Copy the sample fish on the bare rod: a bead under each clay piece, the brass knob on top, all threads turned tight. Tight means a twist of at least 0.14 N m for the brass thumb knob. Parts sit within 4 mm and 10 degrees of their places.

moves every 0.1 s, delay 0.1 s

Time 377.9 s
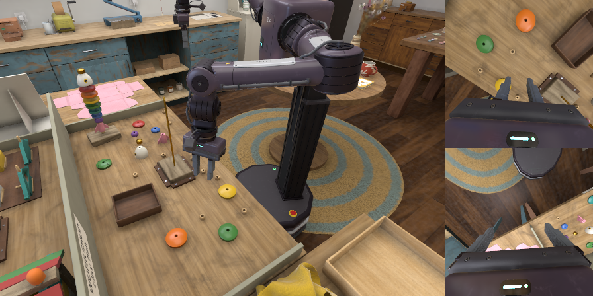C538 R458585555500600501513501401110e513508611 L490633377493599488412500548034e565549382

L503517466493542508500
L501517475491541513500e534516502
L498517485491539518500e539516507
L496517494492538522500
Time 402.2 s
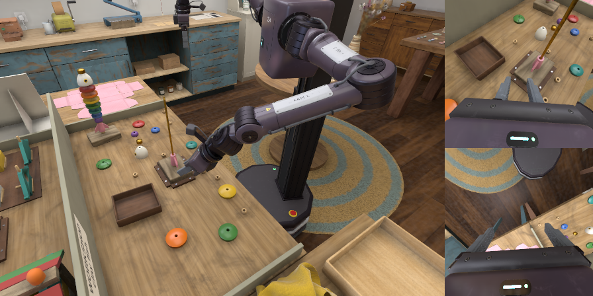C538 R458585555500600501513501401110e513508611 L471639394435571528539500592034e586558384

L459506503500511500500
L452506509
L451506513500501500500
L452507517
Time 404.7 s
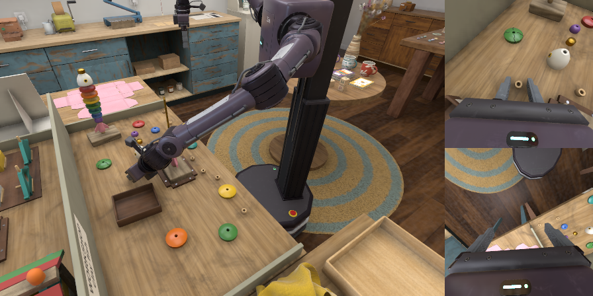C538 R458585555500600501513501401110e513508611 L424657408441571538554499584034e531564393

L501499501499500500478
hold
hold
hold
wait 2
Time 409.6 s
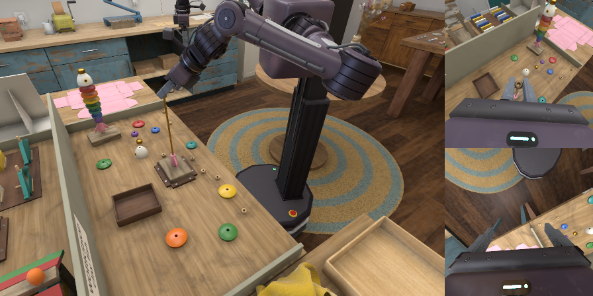C538 R458585555500600501513501401110e513508611 L458583414431571515522500598017e574552382

L501532502
L501542502
L501549502
L502551502
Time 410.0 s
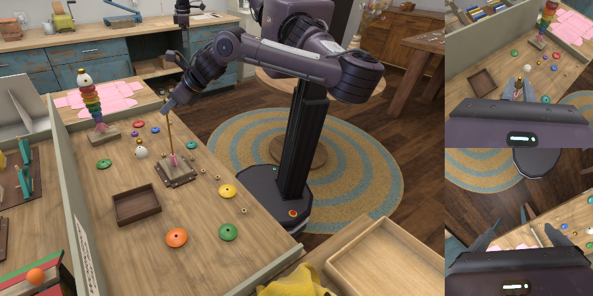C538 R458585555500600501513501401110e513508611 L458599414431571515522500598017e577554382

L502552501
L501551501
L501550502
L502544502
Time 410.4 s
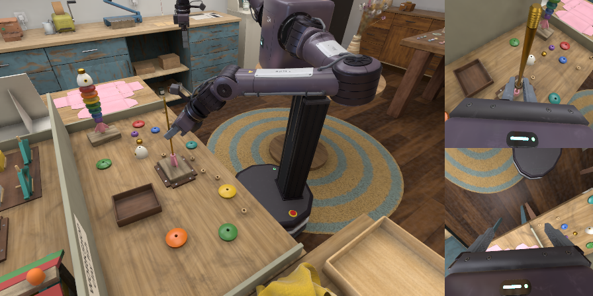C538 R458585555500600501513501401110e513508611 L458622414431571516522500598017e577555382

L502536501
L502525501
L501515502500500500512
L501507502
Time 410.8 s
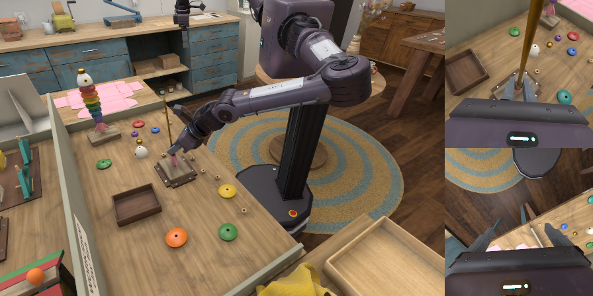C538 R458585555500600501513501401110e513508611 L458636414431571516522500598017e573555382

hold
hold
hold
hold
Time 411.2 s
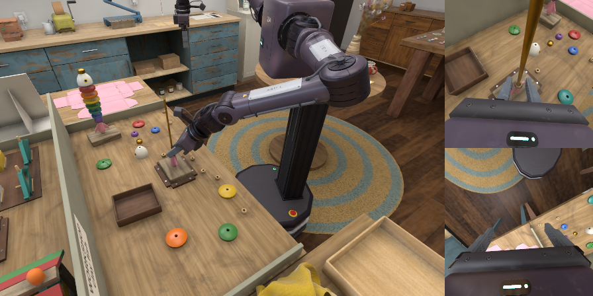C538 R458585555500600501513501401110e513508611 L458637414431571516522500598029e572556381

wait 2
L512495499
L524490497500500500519
L535486499
L537486506e539507508
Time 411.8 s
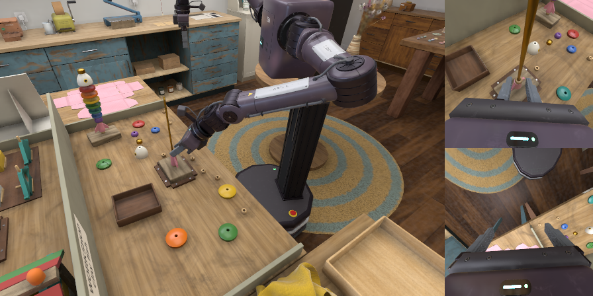C538 R458585555500600501513501401110e513508611 L463635413431571516522500598029e578556382

L515495522e506503501
L489506539e464496493
L475512546
L473513545
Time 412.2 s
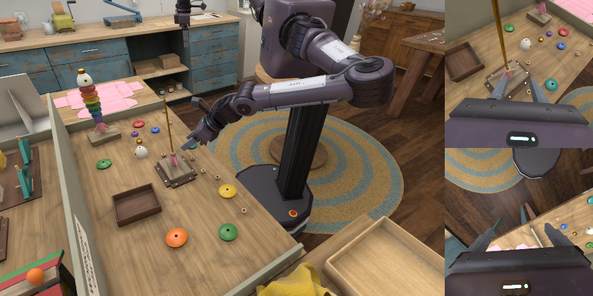C538 R459585555499600501513501401110e513508610 L469632422431571516522500598048e582557383

L474511544
L475509544
L472508542
L468509540
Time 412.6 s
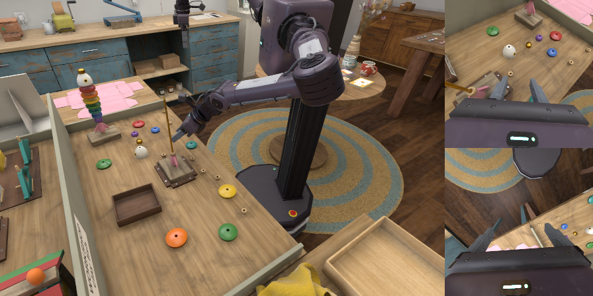C538 R458585555500600501513501401110e513508611 L457637441431571516522500598048e555555383

L464509537
L461507534
L460506531
L459505530
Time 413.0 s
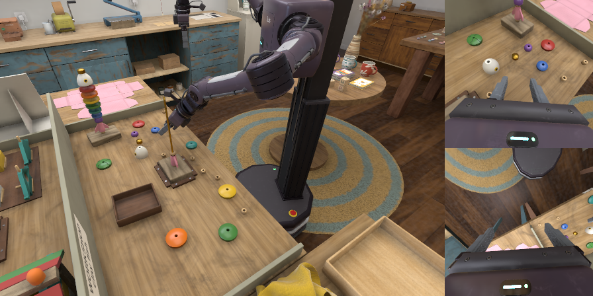C538 R458585555500600501513501401110e513508610 L440641456431571516522500598048e530557392

L458508526
L457510523
L456514518e473511532
L457515513e476511533
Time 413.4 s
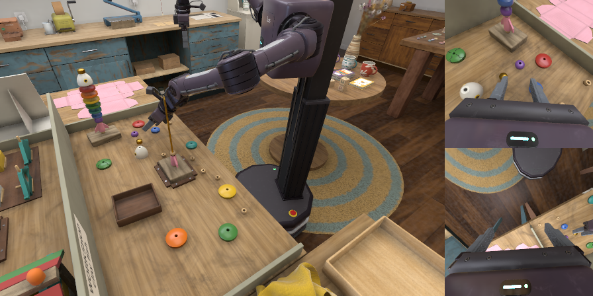C538 R458585555500600501513501401110e513508611 L421645468431571516522500598048e514561406

L466513509
L477509506
L489504503
hold
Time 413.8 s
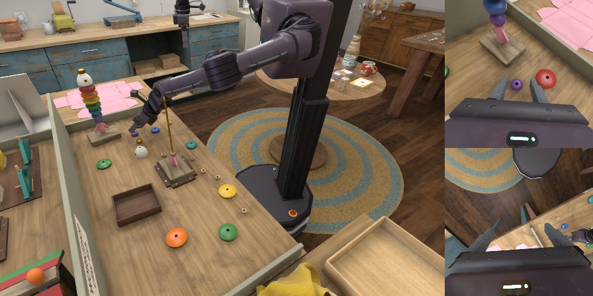C538 R458585555500600501513501401110e513508610 L405650472431571516522500598048e505565419

hold
hold
hold
hold
L501501500
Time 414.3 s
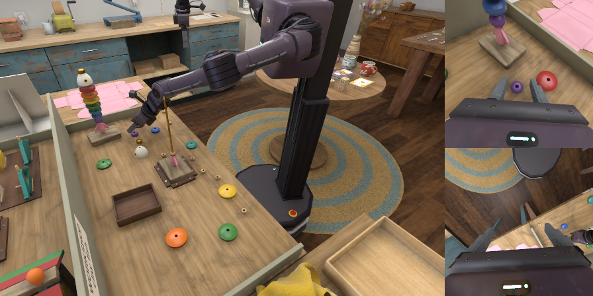C538 R458585555500600501513501401110e513508610 L404650472431571516522500598048e504565420

hold
L501501500
hold
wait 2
L501508501
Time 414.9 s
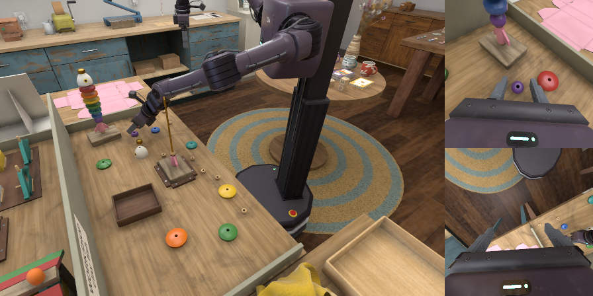C538 R458585555500600501513501401110e513508610 L404651472431571516522500598048e504565420

L501515501
L502516501
L502512501
L502506501
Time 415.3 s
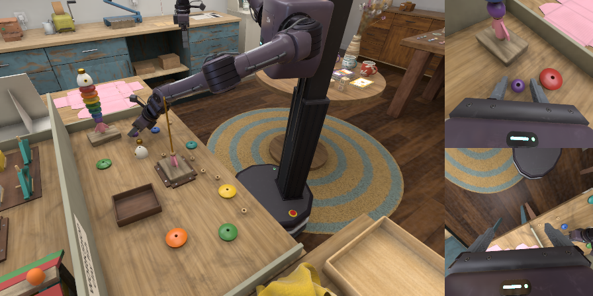C538 R458585555500600501513501401110e513508610 L404656472431571516522500598048e504568421

hold
L501500501
L501500501500500500480
hold
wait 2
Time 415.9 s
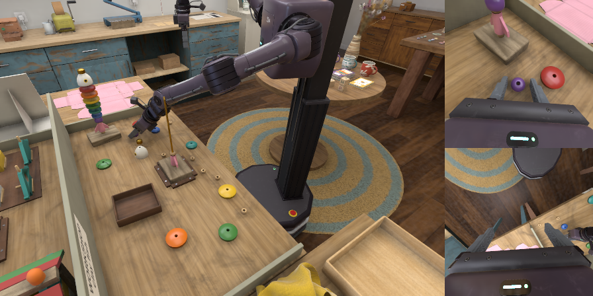C538 R458585555500600501513501401110e513508610 L404657472431571516522500598048e504569421

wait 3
L501500501500500500496
hold
hold
L501487501
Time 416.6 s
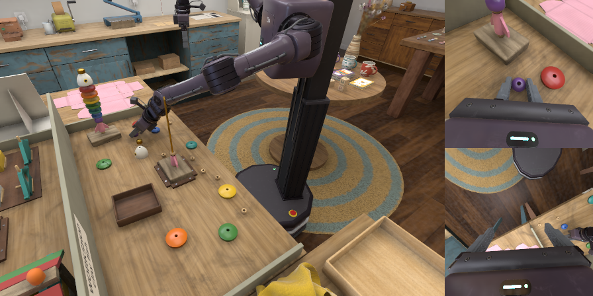C538 R458585555500600501513501401110e513508610 L404657471431571516522500598031e504569421

L503473499
L508461494
L514456488
L520456481
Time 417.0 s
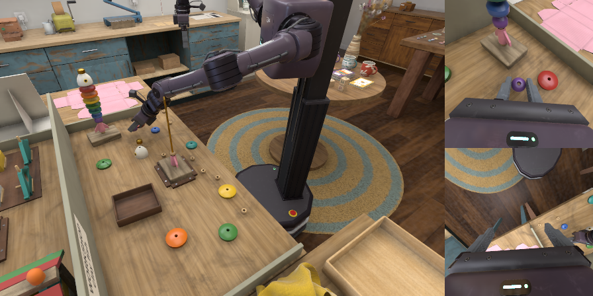C538 R458585555500600501513501401110e513508610 L405647470431571516522500598031e506563416

L524459476
L526462473e528478468
L527461473
L527462474
